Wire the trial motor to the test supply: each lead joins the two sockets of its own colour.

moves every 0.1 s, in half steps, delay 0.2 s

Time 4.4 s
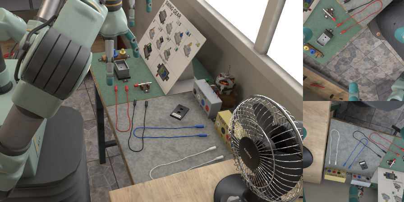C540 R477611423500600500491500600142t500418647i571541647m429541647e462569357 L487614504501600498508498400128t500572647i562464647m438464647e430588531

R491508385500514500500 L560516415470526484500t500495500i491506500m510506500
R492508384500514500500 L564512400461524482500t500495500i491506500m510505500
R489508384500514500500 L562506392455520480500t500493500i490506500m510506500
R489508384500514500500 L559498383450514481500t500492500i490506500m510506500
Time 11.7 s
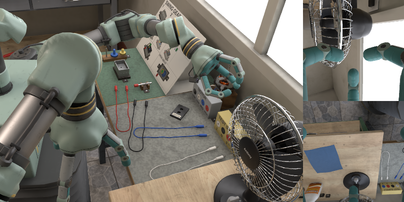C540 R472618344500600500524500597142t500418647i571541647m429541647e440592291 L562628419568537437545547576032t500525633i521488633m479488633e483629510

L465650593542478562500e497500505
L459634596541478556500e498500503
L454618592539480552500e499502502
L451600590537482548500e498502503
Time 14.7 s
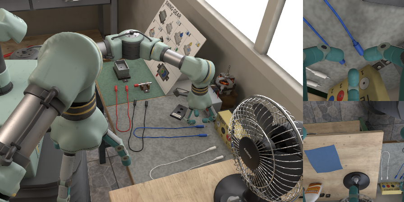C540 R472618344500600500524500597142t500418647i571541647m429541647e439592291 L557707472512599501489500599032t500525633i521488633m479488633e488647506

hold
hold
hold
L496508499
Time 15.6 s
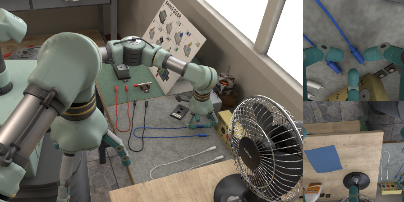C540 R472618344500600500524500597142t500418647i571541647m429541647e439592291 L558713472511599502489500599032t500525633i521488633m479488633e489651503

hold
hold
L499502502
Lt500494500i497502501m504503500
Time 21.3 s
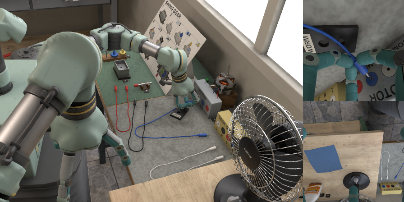C540 R472618344500600500524500597142t500418647i571541647m429541647e440592291 L549710499533594504496497600004t500513631i506494631m495493631e468653533

L527502497
L524502497
L518500498500500497500
L513500499
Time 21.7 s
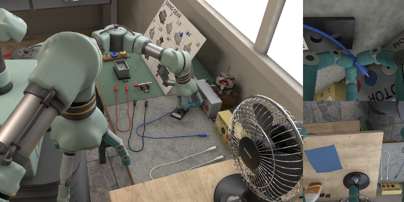C540 R472618344500600500524500597142t500418647i571541647m429541647e440592291 L553711499534594505496496600004t500513631i506494631m495493631e471654530

L508500499
L507500500
L506500499
L506500499
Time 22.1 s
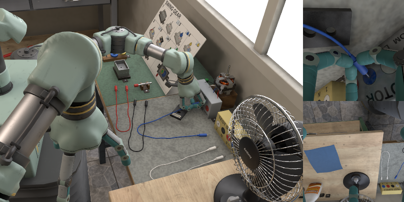C540 R472618344500600500524500597142t500418647i571541647m429541647e439592291 L556711499535594504496497600004t500513631i506494631m495493631e472654528

L506500499
L506500502
L506498502
Lt500481487i479514478m518515479
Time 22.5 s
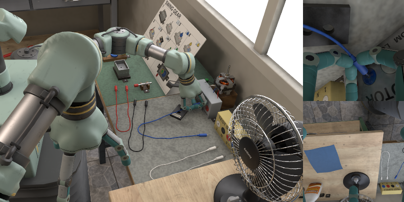C540 R472618344500600500524500597142t500418647i571541647m429541647e439592291 L557712499535594504496497600004t500514631i506494631m495493631e473655527

Lt500479485i477516474m520516476
Lt500478482i475517470m522517472
R500498500 Lt500477481i474518468m523518470
Lt500477482
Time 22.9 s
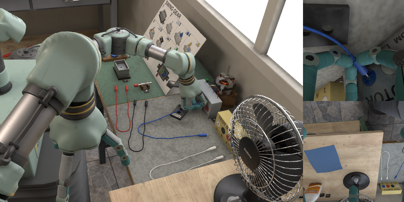C540 R472618344500600500524500597142t500418647i571541647m429541647e440592291 L557712499535594504496497600004t500513631i506494631m495492631e473655527

hold
L504492501501496496500
L506490499501490488500
L506488499502484480500
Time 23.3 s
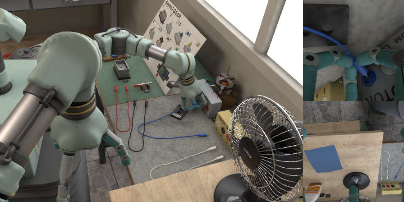C540 R472618344500600500524500597142t500418647i571541647m429541647e440592291 L557712499535594504496497600004t500513631i506494631m495492631e473655527

L504484498505482476500
L505480496506482475500
L505476496506482475500e495490507
L506474495507480473500e498492503
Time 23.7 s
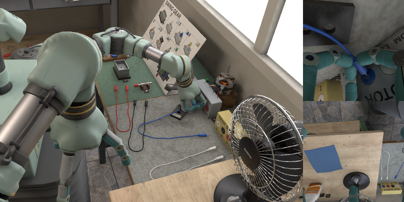C540 R472618344500600500524500597142t500418647i571541647m429541647e440592291 L558712499543590509487496599004t500513631i506494632m496492631e472656529

L506470495507480473500t500476481i473518467m523519469
L508470496507482473500
L511472498506484477500
L515478503506486482500t500475478i472518466
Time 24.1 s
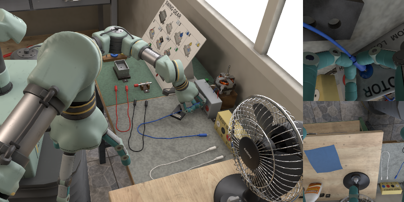C540 R472618344500600500524500597142t500418647i571541647m429541647e439592291 L558710498553583517476495597004t500513632i507494632m497492631e471655530

L517482507505488486500
L517488507504490491500
L520490510504490491500
L525490510
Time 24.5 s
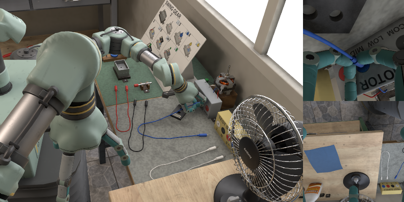C540 R472618344500600500524500597142t500418647i571541647m429541647e440592291 L559708498558578523468495595004t500514633i508495632m498492631e471656530

L528490513
L527490514
L525492513
hold
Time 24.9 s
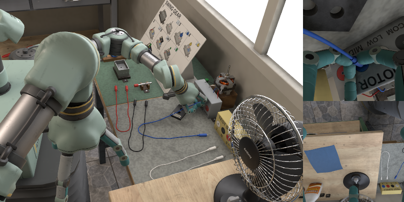C540 R472618344500600500524500597142t500418647i571541647m429541647e440592292 L560708498559577527465495593004t500514633i508496631m499493631e472656528

hold
L511494508502500497500t500474479i470516469m521518471
L505494506502500494500t500480485i477513479m515515480
L501494506t500492494i492504494m501506494
L498494503503500492500t500502499i505497501m489499501
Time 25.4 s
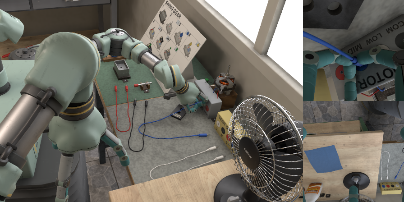C540 R472618344500600500524500597142t500418647i571541647m429541647e440592292 L561708498559576527465494593005t500514633i509496631m499493631e473656528

L498494503503500492500t500503500i507496502m487498502
L494492501504500491500m489500503
L488484499t500510501i512493501m483495502
L481472496t500511501i508495501m482494503
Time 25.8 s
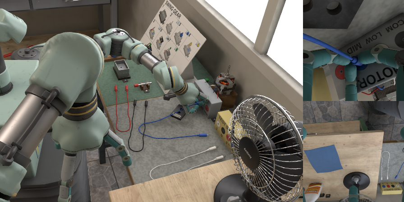C540 R473618344499600500524500597142t500418647i571541647m429541647e440592292 L561708498561574528465494593012t500517632i513493632m493491630e472657529

L475462494t500507500i505497500m482495502
L469454492500498500500t500501499m486497502
L455444490496494502500t500498499m495500501
L437436489489488505500m504501500
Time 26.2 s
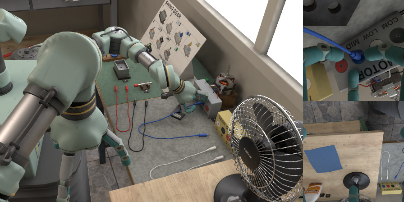C540 R472618344500600500524500597142t500418647i571541647m429541647e439592291 L558705498563572528465494593035t500526633i521488633m478487632e471656530

L422440496475476507500m507502500
L412452503463462511500
L409468514456448513500
L410476517454442516500
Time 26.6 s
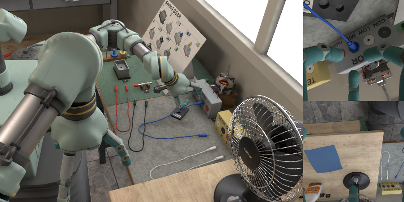C540 R472618344500600500524500597142t500418647i571541647m429541647e439592291 L548695497559575528457500590034t500524632i521488633m477487633e468650533

L410482519454438519500
L410484519456436520500
L410494519459434523500
L411508518465434524500
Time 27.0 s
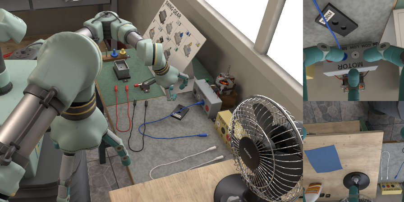C540 R472618344500600500524500597142t500418647i571541647m429541647e439592291 L533692499544587523431516570033t500524632i521488633m479488633e462644538

L414532515469436530500
L417552512472440532500
L429568511477448533500
L440572509484456530500
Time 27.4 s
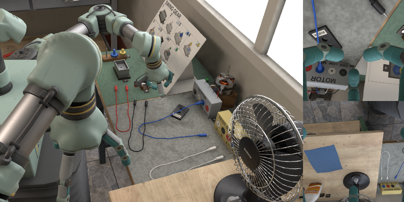C540 R472618344500600500524500597142t500418647i571541647m429541647e439592291 L518694502524596518408516537033t500524632i521488633m479488633e456639542

L454562506488468523500
L466546503493478517500
L480526500496488509500
hold
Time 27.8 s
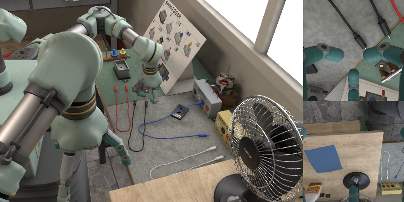C540 R472618344500600500524500597142t500418647i571541647m429541647e439592291 L509705503506599512401504514033t500524632i521488633m479488633e454642544

hold
hold
L500498500500500500500
hold
hold
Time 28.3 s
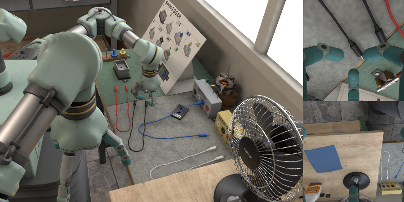C540 R472618344500600500524500597142t500418647i571541647m429541647e439592291 L507708503501599510400500509033t500524632i521488633m479488633e454643544

L498510499500498500500
L498524499500496500500
L498538499500494500500
L498542499
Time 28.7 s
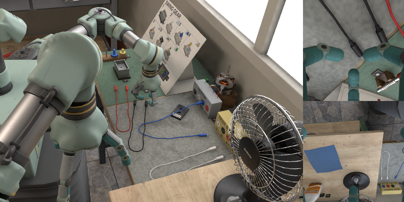C540 R472618344500600500524500597142t500418647i571541647m429541647e439592291 L507709503501599510400500508033t500524632i521488633m479488633e454643544

L498534499
L498524499
L498512499
hold
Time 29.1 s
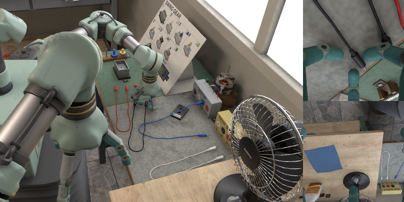C540 R472618344500600500524500597142t500418647i571541647m429541647e439592291 L507716503500599510400500506033t500524632i521488633m479488633e455647543

hold
Lt500498501i497502501m504502500
Lt500497501i497502501m505502500
Lt500497500i496503500m505502499
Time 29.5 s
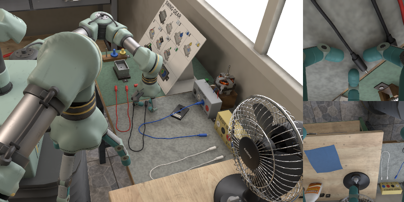C540 R472618344500600500524500597142t500418647i571541647m429541647e439592291 L507717502501599510400500506032t500524632i520488632m479488633e455647543

Lt500496499i496503500m505503499
Lt500496500i496503500m505503500
Lt500496500i496502500
Lt500497500i496502500m504502500
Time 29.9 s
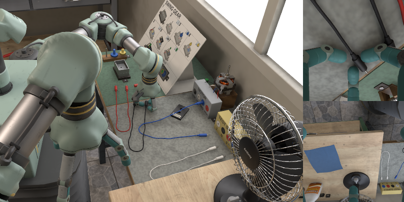C540 R472618344500600500524500597142t500418647i571541647m429541647e439592291 L507717502501599510400500506022t500520632i516490632m485491632e455648543

Li496502501m502501500
Lt500501500i496502501m500500499
Li496502501m499500500
Li496503500
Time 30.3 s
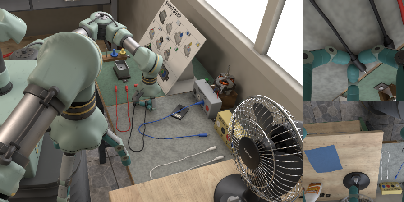C540 R472618344500600500524500597142t500418647i571541647m429541647e439592291 L507717503501599510400500506014t500517633i512493632m488492633e455648543

Li496503500
Lt500499500i500501500m501501500
Lt500489494i489507491m512507491
Lt500481486i479512478m523513478
